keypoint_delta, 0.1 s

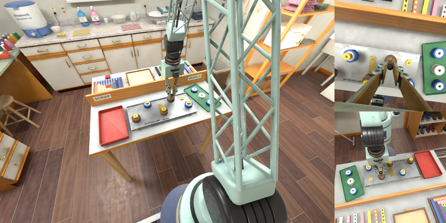R 31 610 690, 0 100 0, 94 0 34, 23. Camera 707, 0 76 65, 100 0 0

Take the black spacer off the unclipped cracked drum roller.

R516513466510500502490500495
